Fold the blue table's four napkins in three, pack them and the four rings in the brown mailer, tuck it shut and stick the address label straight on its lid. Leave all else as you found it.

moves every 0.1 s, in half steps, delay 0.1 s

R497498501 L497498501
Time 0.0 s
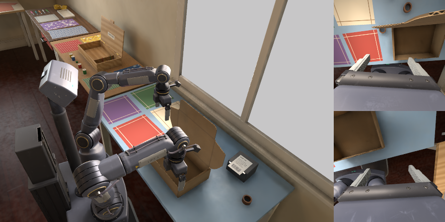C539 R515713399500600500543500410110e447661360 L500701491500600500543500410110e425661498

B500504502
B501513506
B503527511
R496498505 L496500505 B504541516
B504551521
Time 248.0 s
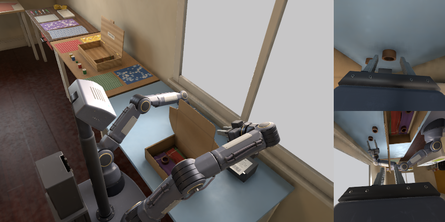C539 R565679436452558566419500441026e523665367 L555763523543574449576500565063e470698505

L506510490
L502506494
hold
hold
hold
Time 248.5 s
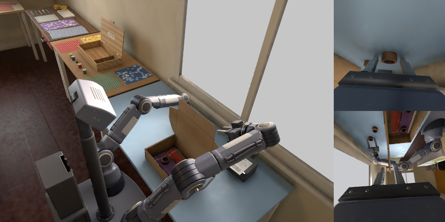C539 R565679436452558566419500441026e523665367 L556766521544574449576500565063e471699505

hold
L498498499500498500495
hold
L498498499500500500500
L498498499500500500495
L498500499500500500495
L498500499500500500495
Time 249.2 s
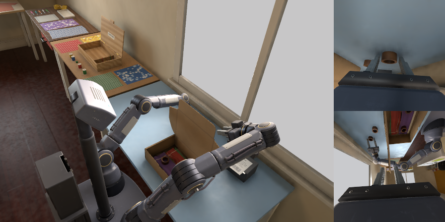C539 R565679436452558566419500441026e523665367 L556766521544574449576500565053e471699505

L498498499500500500495
L498498499500500500495
L498498499500500500495
L498498499500500500495
hold
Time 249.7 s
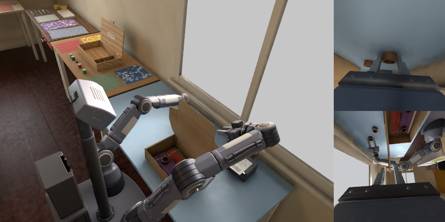C539 R565679436452558566419500441026e523665367 L556766521544574449576500565043e471699505

L498498499500500500495
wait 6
L493482506
L486466514
L475456522
L467456527
L449460535
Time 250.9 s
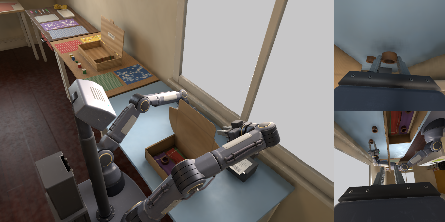C539 R565679436452558566419500441026e523665367 L553759524544574449576500566043e469697505

L427466539
L407470541
L398474535
L393476527
L395476519
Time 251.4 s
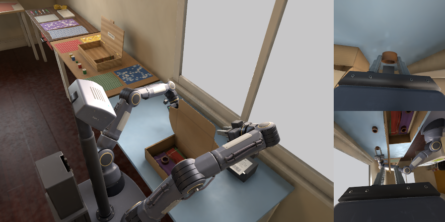C539 R565679436452558566419500441026e523665367 L532752534544574449575500566043e457689507

L402474500
L410474482e444450472
L420472458
L425470440
L427468426
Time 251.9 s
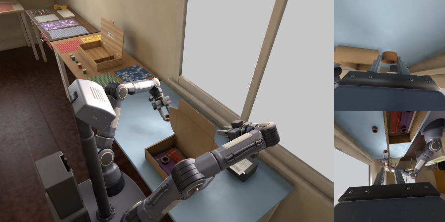C539 R565679436452558566419500441026e523665367 L509745530544574449575500566043e441676502

L429470420500502500500
L433472416
L441476414
L455482421
L471488425
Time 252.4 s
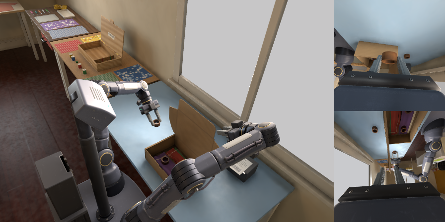C539 R564679436452558566419500441026e523665367 L492739509544574449576500565043e422664486

L490494424500502500500
L508500419500504500500
L522502407500508500500
L532504398500508500500
L539504397500508500500
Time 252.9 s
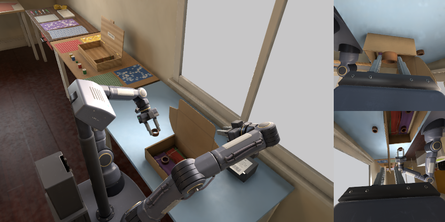C539 R565679436452558566419500441026e523665367 L493738488542574448578500563043e412661476

L545506397500508500500
L548510407
L549516414498504499500
L552530418
L551544424
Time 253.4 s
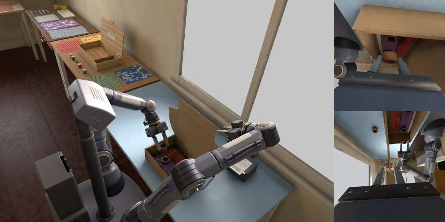C539 R565679436452558566419500441026e523665367 L506742464539574445581500558043e416660477

L546556432
L538560446
L528560460
L518554473
L510544482
